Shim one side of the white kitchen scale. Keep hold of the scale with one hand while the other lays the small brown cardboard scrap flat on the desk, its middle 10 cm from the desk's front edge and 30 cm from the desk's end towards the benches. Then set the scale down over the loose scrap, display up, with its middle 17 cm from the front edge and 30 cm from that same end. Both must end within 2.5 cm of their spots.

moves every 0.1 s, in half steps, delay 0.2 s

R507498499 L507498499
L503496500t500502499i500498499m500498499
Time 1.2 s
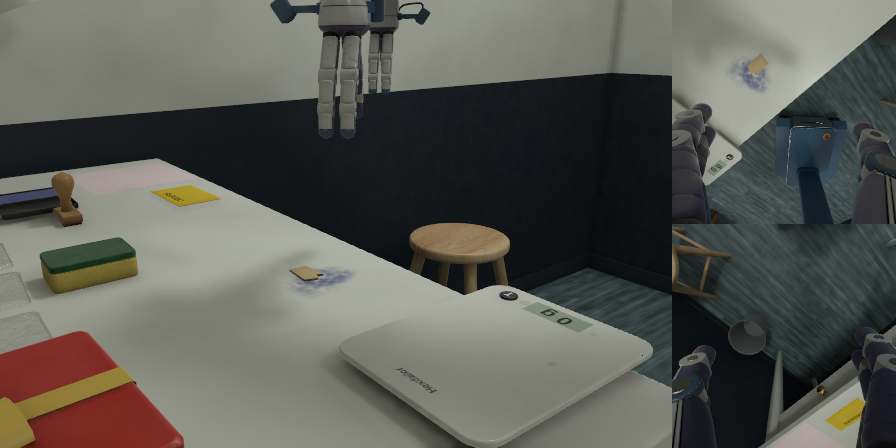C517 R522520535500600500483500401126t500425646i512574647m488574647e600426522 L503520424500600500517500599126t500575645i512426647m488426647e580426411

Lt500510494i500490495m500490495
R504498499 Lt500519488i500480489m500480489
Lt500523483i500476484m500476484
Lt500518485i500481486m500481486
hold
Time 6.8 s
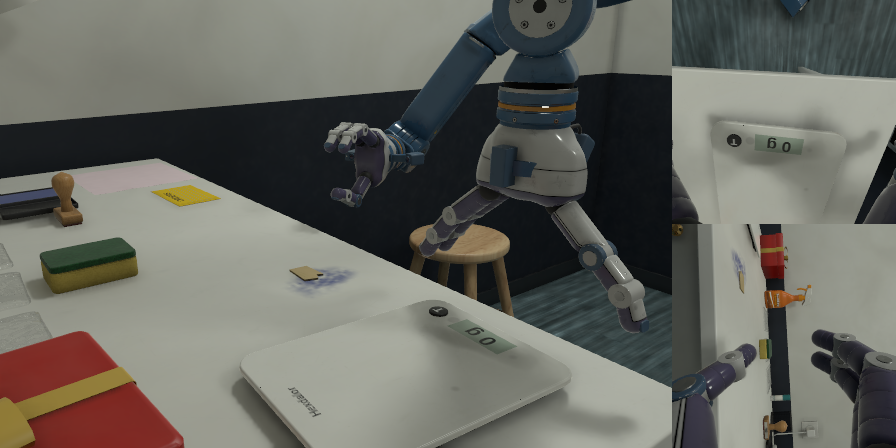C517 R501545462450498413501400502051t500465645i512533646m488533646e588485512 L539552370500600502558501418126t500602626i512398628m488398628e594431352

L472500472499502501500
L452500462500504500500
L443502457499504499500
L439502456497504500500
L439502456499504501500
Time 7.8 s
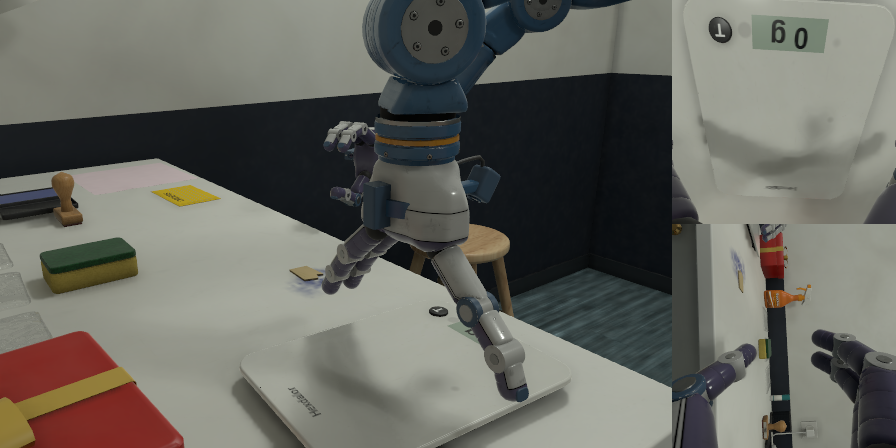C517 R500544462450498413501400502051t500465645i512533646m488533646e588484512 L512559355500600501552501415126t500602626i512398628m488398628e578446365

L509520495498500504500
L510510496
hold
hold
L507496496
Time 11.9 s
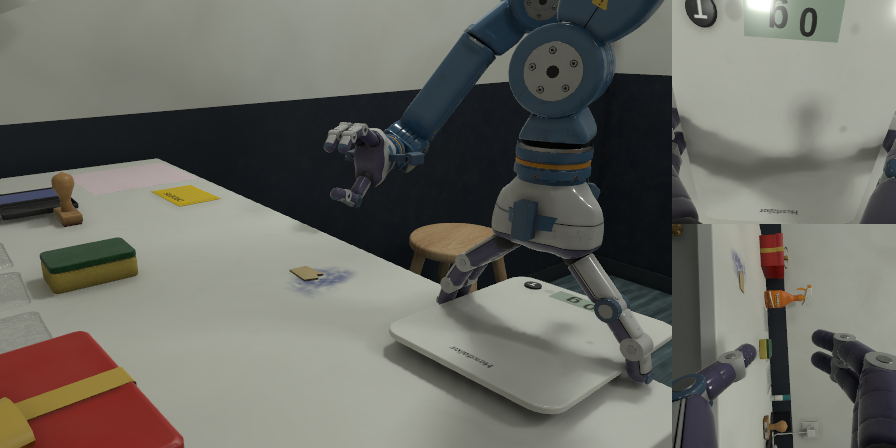C517 R500545462450498413501400502051t500465645i512533646m488533646e588485512 L544563371499600501565501424126t500594632i512407634m488407634e590436353

Li500491494
Lt500504497i500495496m500496497
L512492495
L513476496i500498499
L516458499
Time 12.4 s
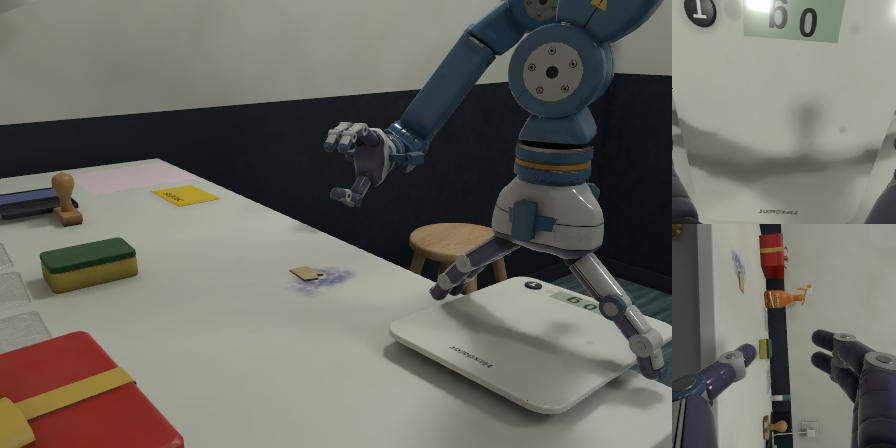C517 R500545462450498413501400502051t500465645i512533646m488533646e588485512 L544563371499600500565501424126t500602626i512400630m488398629e590436353

L529450509
L546450521
L552464528
L550478525
L535488512
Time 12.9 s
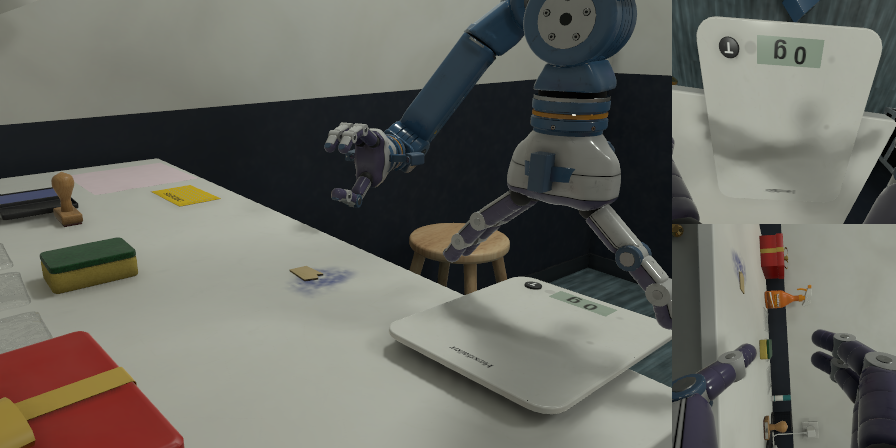C517 R501545462451498413501400502051t500465645i512533646m488533646e588485512 L549553376499600500565501424126t500602626i512397629m488398629e598431348

L521494500
L514498495
hold
hold
L505498514500492500500t500494505i500507504m500507504
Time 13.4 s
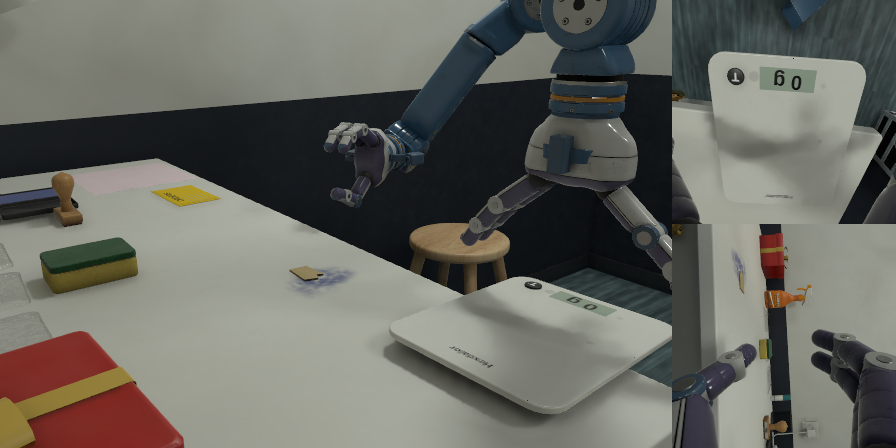C517 R500545462450498413501400502051t500465645i512533646m488533646e588485512 L552552379499600500565501424126t500602626i512397629m488398629e599430348

L495498537500482503500t500488510i500514508m500513508
L484496557497476505500t500488510i500512507m500513508
L478496574497470505500t500488509i500511507m500512508
L475496579498466507500t500488508i500513508m500513508
L470496583500466508500t500489508i500512508m500511508
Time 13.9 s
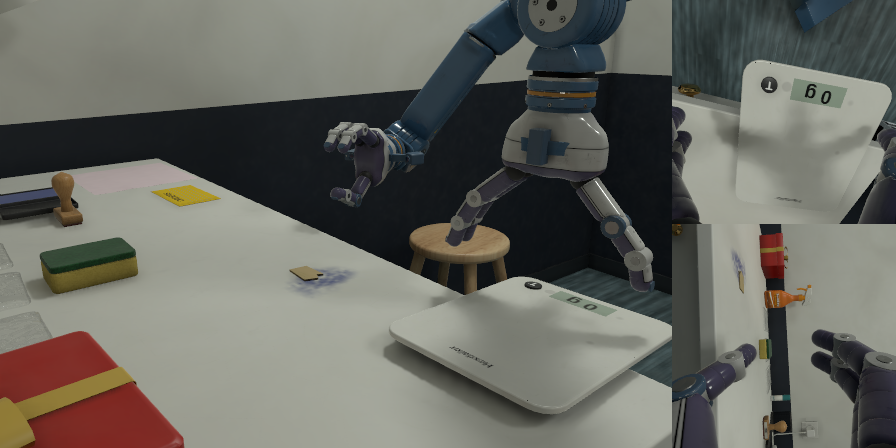C517 R500545463450498413501400502051t500465645i512533646m488533646e588485512 L547551391497600498577501436126t500589636i512411637m488412638e589421371

L469496585500466508500t500490506i500511507m500511506
L468496588500466508500t500490504i500510504m500511504
L468496588502468509500t500490502i500512502m500513502
L472496582504470510500i500511501m500514501
L483498550509482519500i500513500m500512500
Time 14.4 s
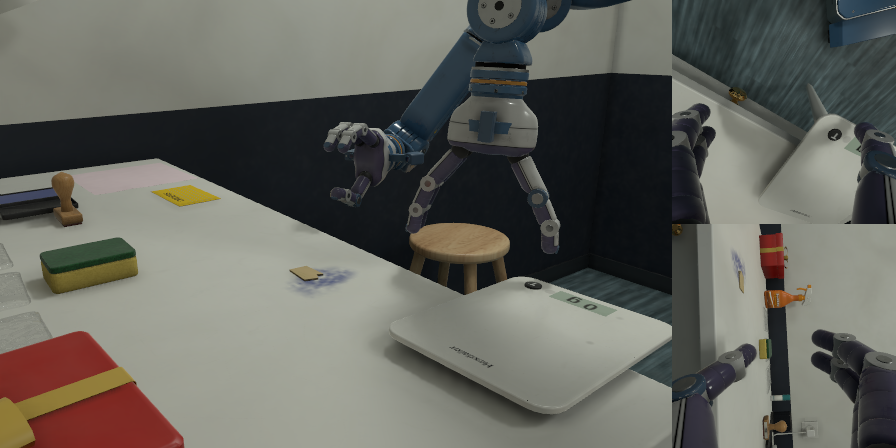C517 R500545463450498413501400502051t500465645i512533646m488533646e588485512 L538551414491599493593506463126t500572645i512429646m488430647e585420411

L498498515513496529500t500496500i500512500m500511500
L507498499515502532500t500490500i500512500m500511500
L508498500517504533500t500490500i500512500m500511500
L506500497514504533500t500490500i500512500m500511500
L507502493511502533500t500491500i500512500m500511500
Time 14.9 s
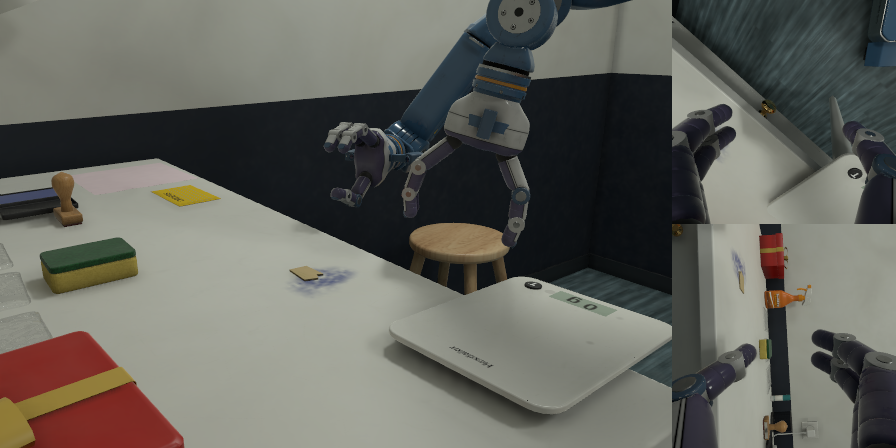C517 R501545462451498413501400502051t500465645i512533646m488533646e588485512 L536550421468595503590531471096t500561646i512448646m488449647e587418417

L522506486507494529500t500491500i500512500m500511500
L535510474501486526500t500491500i500512500m500511500
L544510468500482524500t500490500i500505500m500505500
L544510468500480524500t500490500i500505500m500505500
L543512467499480525500t500490500
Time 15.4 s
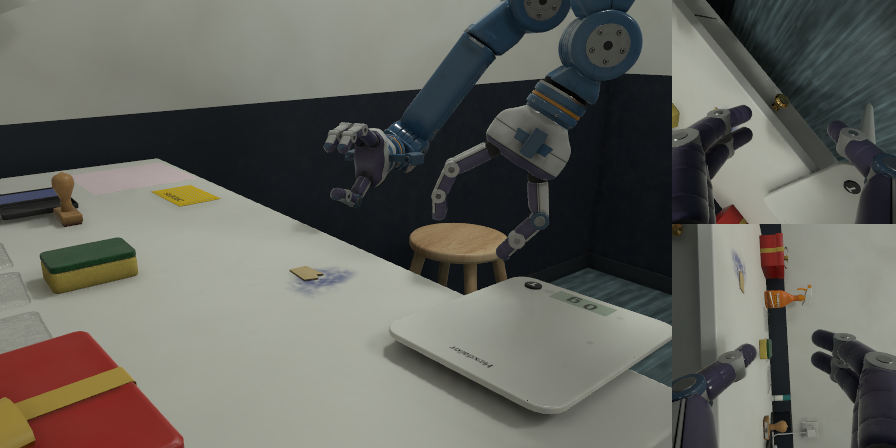C517 R500545462450498413501400502051t500465645i512533646m488533646e588485512 L541552416445583504581555479066t500547646i512465647m488464647e583422414

L544514466497480524500t500490500i500502500
L544512468497482524500t500496499i500505499m500505499
L544512468497482524500t500496500i500501500m500501500
L544512468497480524500t500495499i500504500m500504499
L543514467499480525500t500498500i500498500m500498500
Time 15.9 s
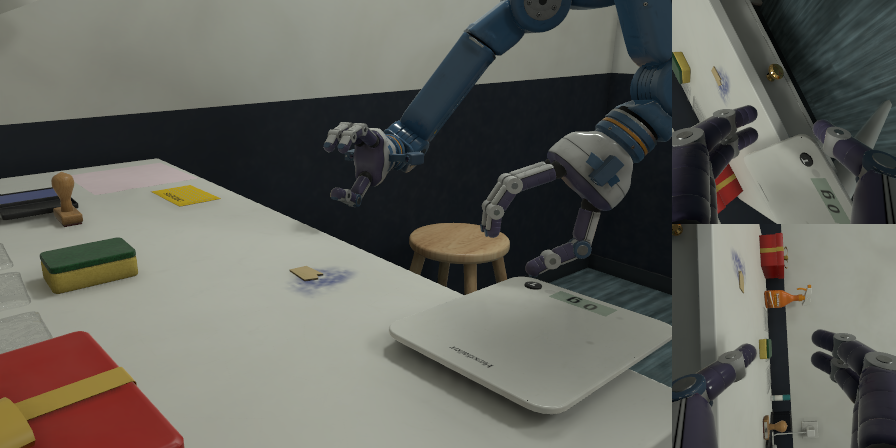C517 R500545462450498413501400502051t500465645i512533646m488533646e588485512 L552555407428569492570571492050t500536645i512469646m488469646e577437420

L541514468499480525500i500498500
L543514467499480525500
L544512468497482524500
L546512467497480524500
L544512468499480525500
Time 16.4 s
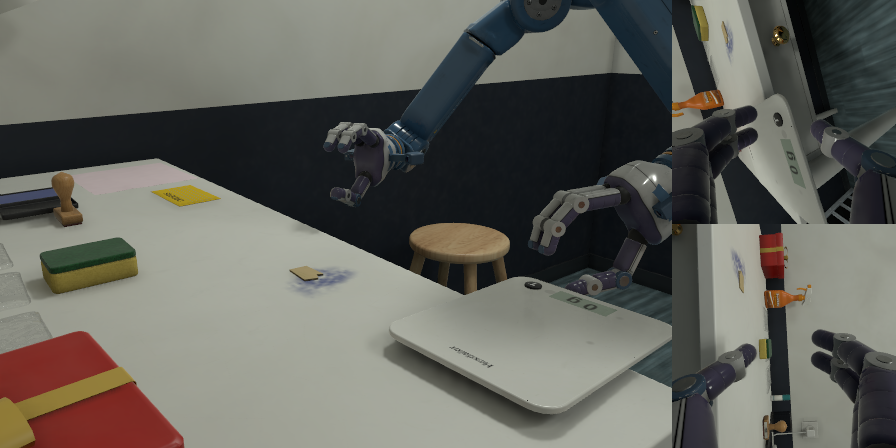C517 R500545462450498413501400502051t500465645i512533646m488533646e588485512 L562558397418552478553585503050t500534645i512467646m488467646e573461428

L543514467499480525500
L543514467497480524500
L543514467497480524500
L536512471497480524500
L524510473496482522500
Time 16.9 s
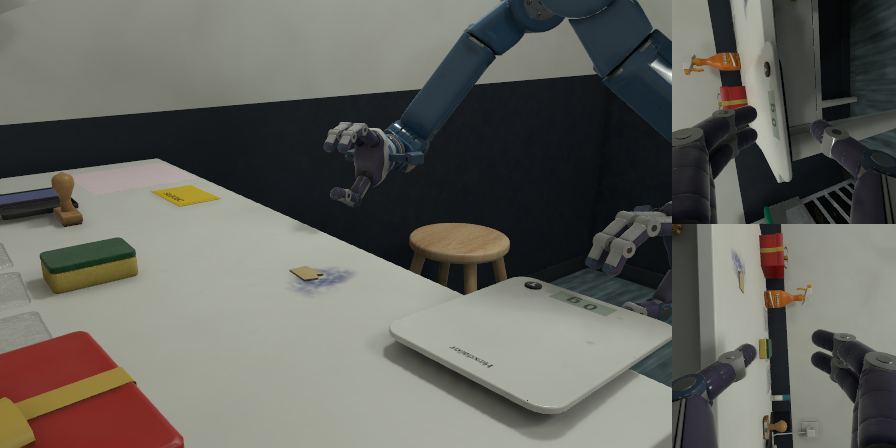C517 R500545462450498413501400502051t500465645i512533646m488533646e588485512 L574562387414531461530595510050t500534645i512467646m488467646e575485430

L501506480495484518500
L479504486493484517500
L465502491491484516500
L462502491491486514500
L459502491491486514500
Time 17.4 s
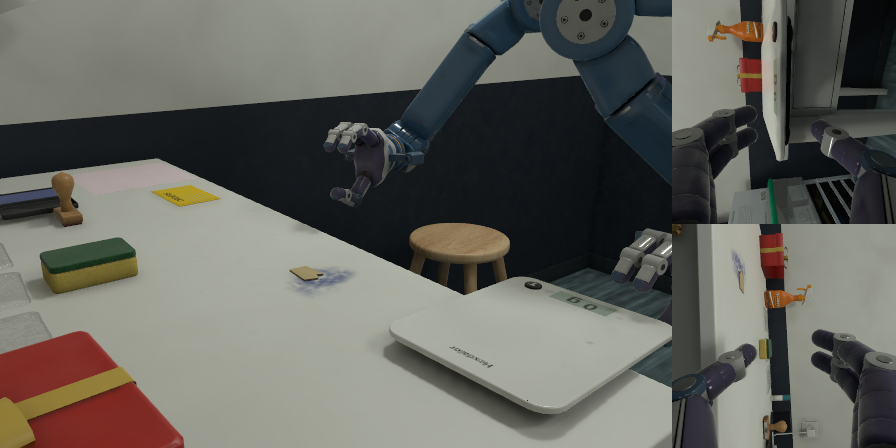C517 R500545462450498413501400502051t500465645i512533646m488533646e588485512 L570563383416513447512599507050t500534645i512467646m488467646e576491430

L457502491491486514500
L455502489494490511500
L455500489494492508500
L459500491495494507500
L466500493497494505500
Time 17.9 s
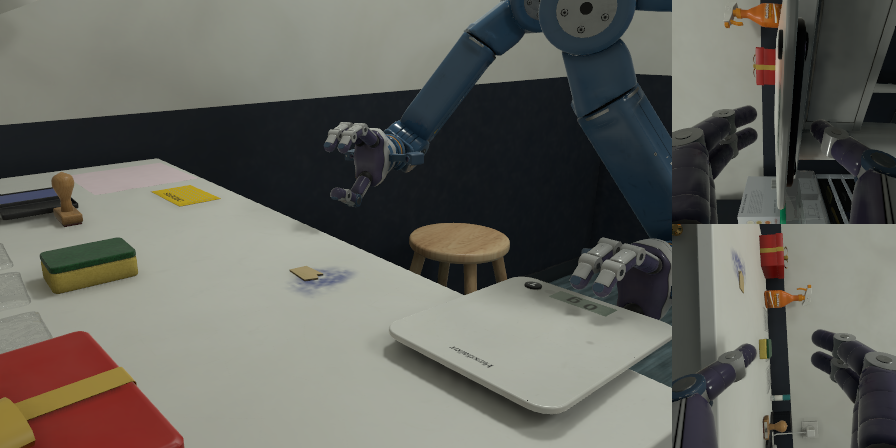C517 R500545462450498413501400502051t500465645i512533646m488533646e588485512 L557563380422501438501600500050t500534645i512467646m488467646e574490425

L482500495
hold
hold
hold
hold
hold
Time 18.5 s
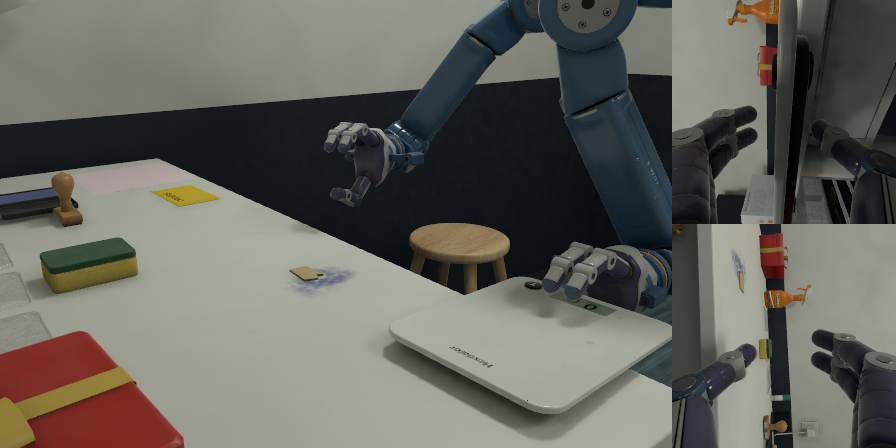C517 R500545462450498413501400502051t500465645i512533646m488533646e588485512 L553563379423499436499600499050t500534645i512467646m488467646e573489423

hold
L506500500
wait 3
Lt500495500i500504500m500505500
hold
Lt500495500i500504500m500505500
Lt500495500i500504500m500505500
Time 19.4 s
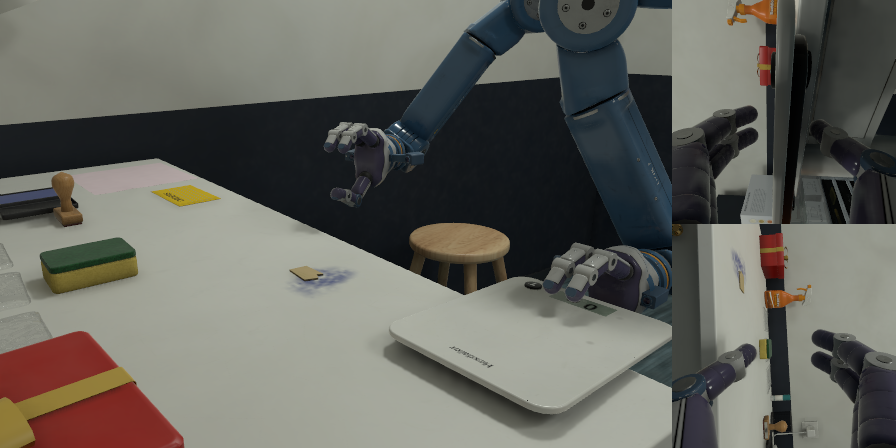C517 R500545462450498413501400502051t500465645i512533646m488533646e588485512 L553564379423499436499600499044t500531645i512470646m488470646e573489423

Lt500495500i500504500m500505500
Lt500495500i500504500m500505500
Lt500495500i500504500m500505500
Lt500495500i500504500m500505500
Lt500495500i500504500m500504500
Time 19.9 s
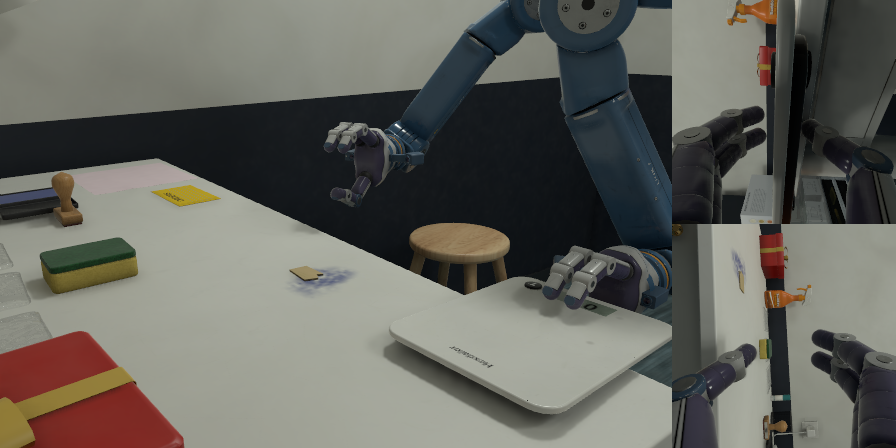C517 R500545462450498413501400502051t500465645i512533646m488533646e588485512 L553564379423499436499600499030t500523645i512475646m488477646e573489423

Lt500495500i500504500m500504500
Lt500495500i500504500m500504500
Lt500495500i500504500m500504500
Lt500495500i500504500m500505500
Lt500495500i500504500m500505500
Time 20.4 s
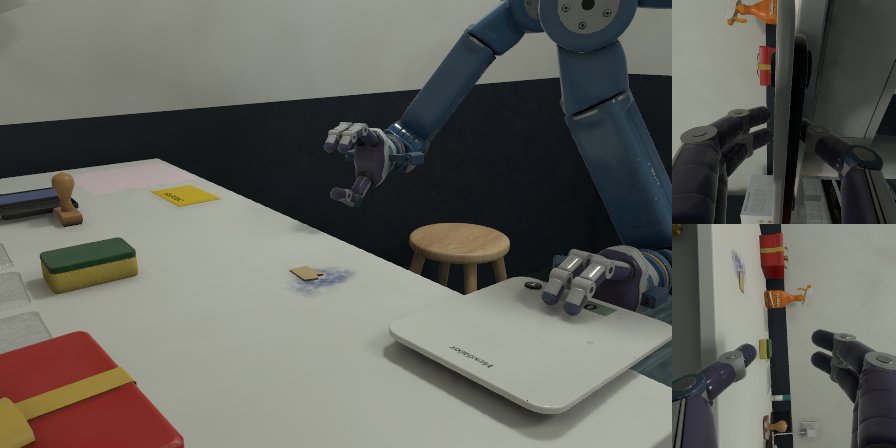C517 R500545462450498413501400502051t500465645i512533646m488533646e588485512 L553564379423499436499600499016t500515645i512481646m488484646e573489423

Lt500501500i500504500m500505500
Lt500501500i500504501m500499500
Li500504501m500499500
Li500505500
Lt500493497i500505498m500506498
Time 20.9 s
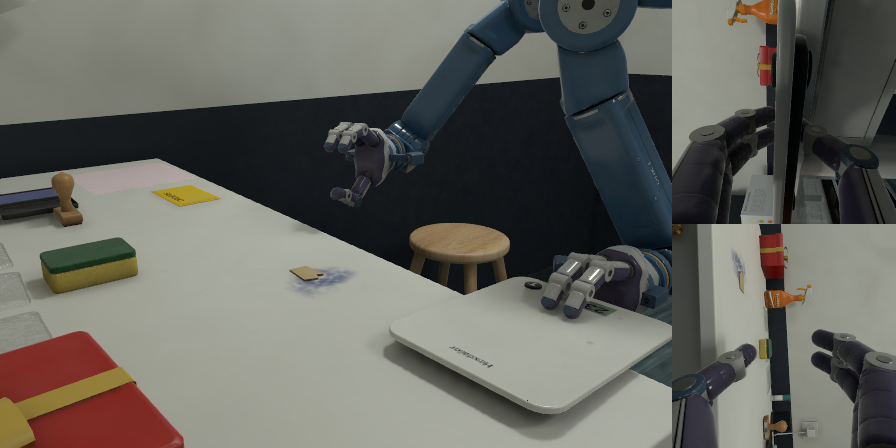C517 R500545462450498413501400502051t500465645i512533646m488533646e588485512 L554564379423499436499600499013t500515646i512486647m488485647e573489423

Lt500482492i500513494m500515494
Lt500474485i500520489m500522490
Lt500473484i500522488m500522489
Li500522489m500522490
Lt500474485
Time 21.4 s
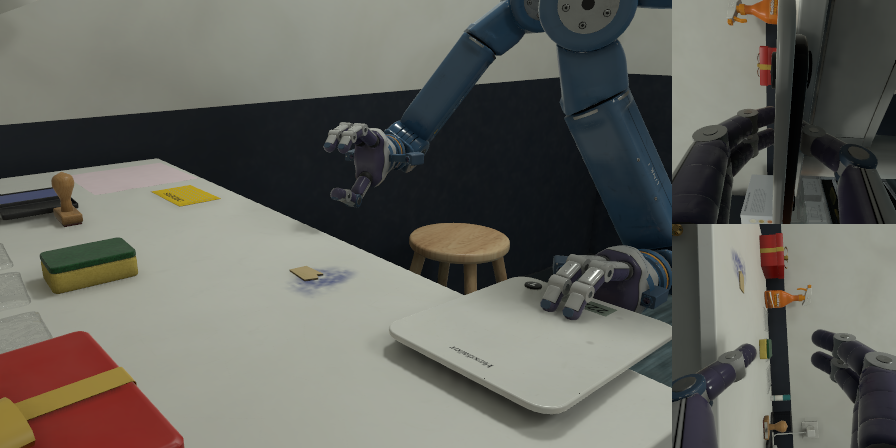C517 R500545462450498413501400502051t500465645i512533646m488533646e588485512 L553564379423499436499600499008t500512644i512487646m488487646e573489423

hold
hold
L503486500
L504470502
L504454502
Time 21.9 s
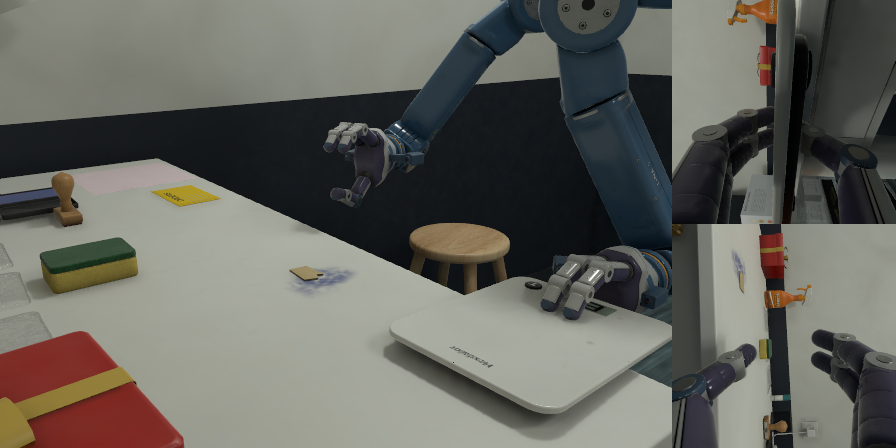C517 R500545462450498413501400502051t500465645i512533646m488533646e588485512 L553563379423499436499600499008t500512644i512487646m488487646e573488424

L501442504500502500500
L489438515500510503500t500475486m500523489
L474446528498520504500
L460464539498528504500t500478488i500525487m500526487
L451482547498532504500
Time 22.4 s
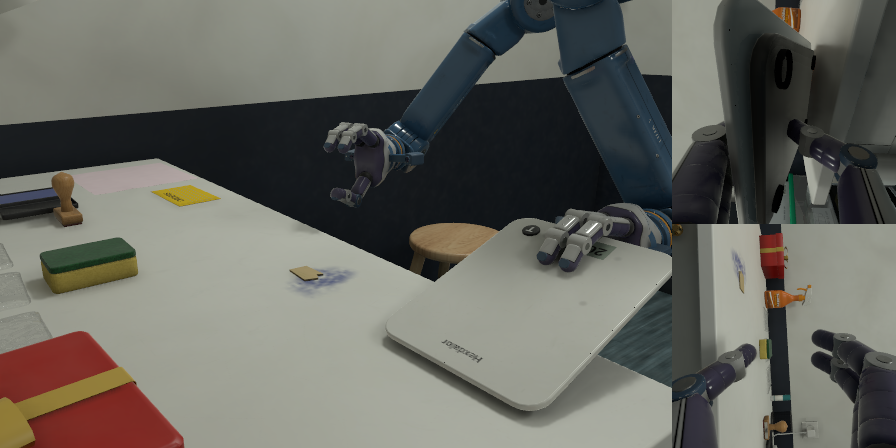C517 R500545462451498413501400502051t500465645i512533646m488533646e588485512 L549549384417499445499600500007t500510643i512486647m488486647e572475427

L446490551498536504500
L446492551498538504500
L446492551498538504500
L446492551498538504500
L442490552498540504500
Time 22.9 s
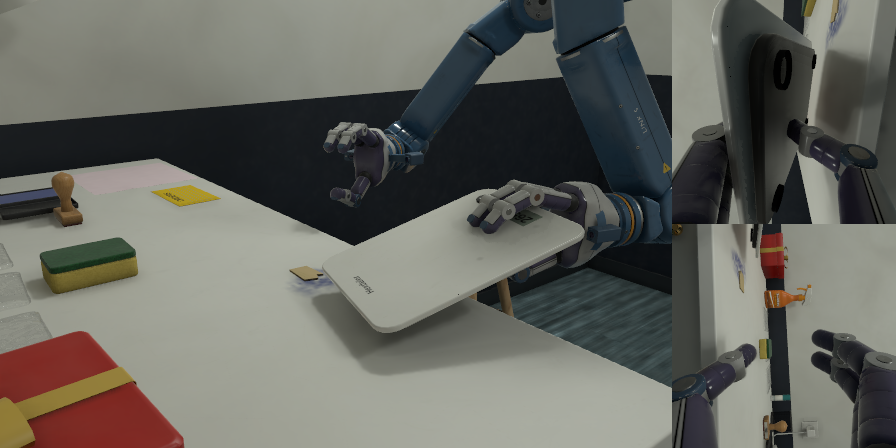C517 R500545462450498413501400502051t500465645i512533646m488533646e588485512 L535547397404498471498600500007t500510643i512486647m488486647e570472420

L443490551498538504500t500479490m500526486
L443490551498538504500
L445490549498538504500
L445490549500538503500
L445492549500538503500
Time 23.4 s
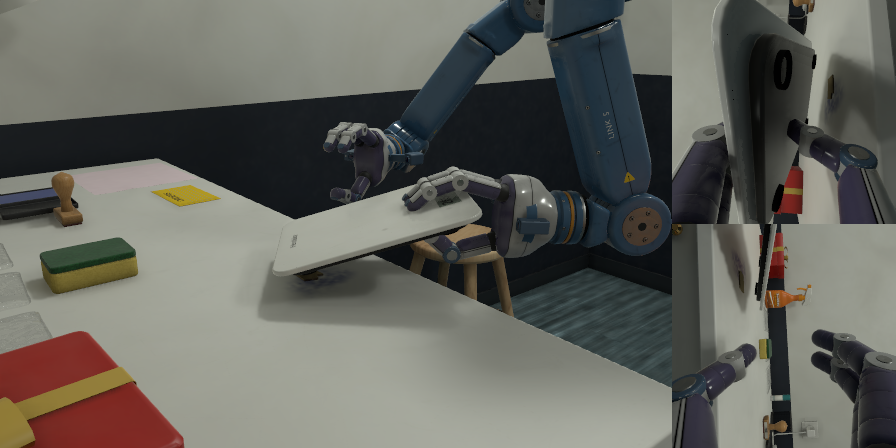C517 R500545462450498413501400502051t500465645i512533646m488533646e588485512 L519546412400496505496600500008t500510643i512486647m488486647e568468410

L442490549498538504500
L444490548498538504500
L446490548500538503500
L455490549500534503500
L479492557500524503500
